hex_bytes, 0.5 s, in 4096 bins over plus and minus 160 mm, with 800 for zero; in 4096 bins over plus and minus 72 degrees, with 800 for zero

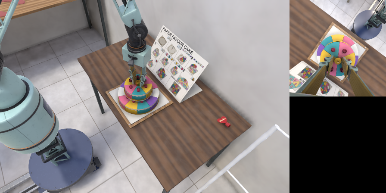R -37 807 707, 0 100 0, -88 0 47, 36. Base. Camera 971, 0 80 60, 100 0 0

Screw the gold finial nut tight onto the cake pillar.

80080080080380132ACBB800800800
